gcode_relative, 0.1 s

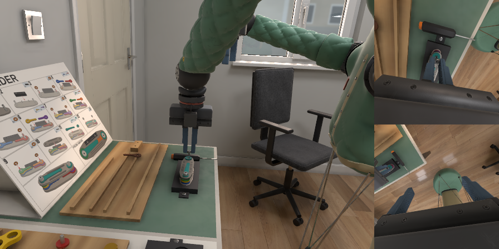R 537 84 1114, 0 0 -100, 0 -100 0, 110. L 577 339 887, 0 0 -100, -95 -30 0, 11. Base. Camera 360 993 1190, 31 -89 -32, -94 -34 4

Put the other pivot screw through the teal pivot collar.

T2 G91 G1 X0.0 Y-0.2 Z-1.2 A0.0 B0.0 C0.0 S0.0
